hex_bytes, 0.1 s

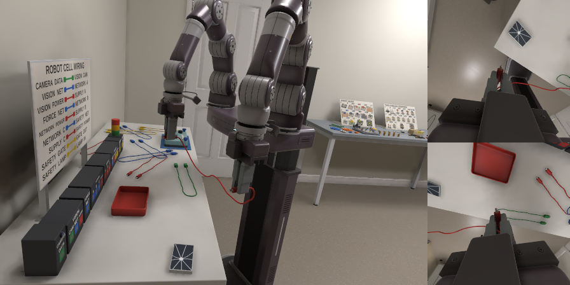R -125 275 923, -1 100 -1, -57 0 82, 11. L 97 278 581, -1 100 1, -50 -1 86, 11. Base. Camera 1322, 3 29 96, 99 -12 0

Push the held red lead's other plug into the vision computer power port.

7FA7FC7FD8017FF80BFFF7FC7FE7FE8048047F7FFF800800800
